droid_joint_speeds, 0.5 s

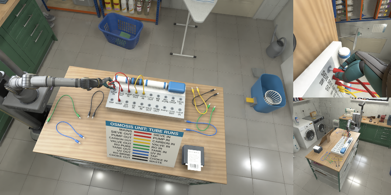R joints 14 48 32 60 14 32 -105, 712 106 80, 67 -13 -73, 19 98 0, 3, tips 13 28 104, 13 48 106, 5 38 53. Torso joints 467. Base. Camera 1011 -502 1191, -5 45 -89, 99 14 2

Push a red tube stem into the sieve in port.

[0.00, 0.03, 0.00, -0.05, -0.01, 0.02, -0.01, 1.00, 0.000, 0.000, 0.000, 0.000, 0.000, 0.000, 0.000, 0.000, 0.000, 0.000, 0.000, 0.000, 0.000]
